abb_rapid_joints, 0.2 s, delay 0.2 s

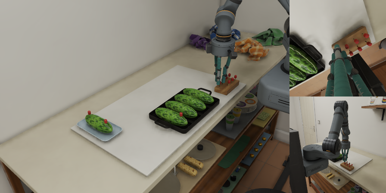R joints 61 -88 27 130 -8 27 9, 393 -13 70, 0 -1 -100, 20 -98 1, 21. Torso joints 808. Base. Camera -146 1034 671, 61 -61 -51, -73 -68 -6
MoveAbsJ [61.3,-87.6,27.1,129.6,-8.0,27.0,8.7], vmax, fine, tool0;
g_MoveTo 20.6;
Set_torso [808.2];
Set_base [0.0,0.0,0.0];

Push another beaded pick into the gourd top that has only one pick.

MoveAbsJ [61.6,-87.9,28.0,129.8,-7.7,25.6,9.1], vmax, fine, tool0;
